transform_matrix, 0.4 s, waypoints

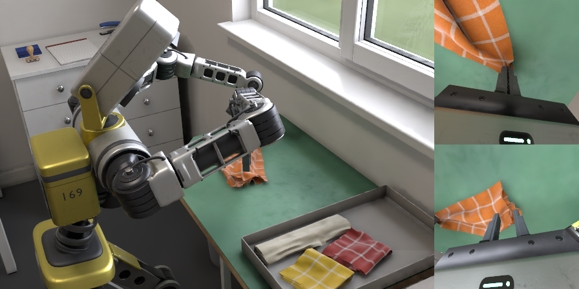R 439 42 67, 0 0 -100, -55 -83 0, 28. L 565 212 20, -1 -8 -100, 21 97 -8, 2. Base. Camera -151 -1078 875, 35 79 -50, 90 -43 -5
right matrix: 0.834 -0.552 -0.002 0.439 -0.552 -0.834 -0.001 0.042 -0.001 0.002 -1.000 0.067; gripper: 0.028
left matrix: -0.978 0.209 -0.012 0.565 0.209 0.974 -0.083 0.212 -0.006 -0.083 -0.997 0.020; gripper: 0.002
base: 0.000 0.000 0.000

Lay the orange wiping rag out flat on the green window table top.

right matrix: 0.992 -0.127 -0.002 0.491 -0.127 -0.992 -0.002 0.027 -0.002 0.002 -1.000 0.049
left matrix: -0.978 0.209 -0.012 0.565 0.209 0.974 -0.082 0.212 -0.006 -0.083 -0.997 0.020; gripper: 0.000
